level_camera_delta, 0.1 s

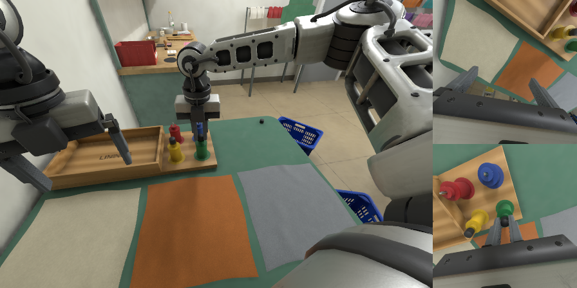R -48 308 381, 0 100 1, 100 0 6, 17. L -216 214 175, 0 100 0, 88 0 47, 110. Base. Head -28 42. Camera 410, 0 67 74, 100 0 0

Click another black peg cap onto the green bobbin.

R500501500500500500483 L500500501500500500500 B500500500 E501501
